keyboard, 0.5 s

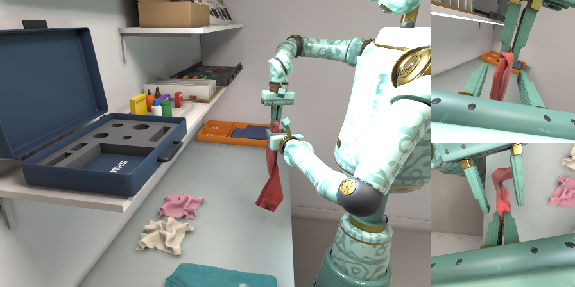R 226 360 1080, 0 100 0, -99 0 -17, 5. L 227 390 1063, -16 0 99, 99 -1 16, 51. Base. Camera 1606, 0 38 92, 100 0 0

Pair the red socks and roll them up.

R> d4 r1 s23 x1
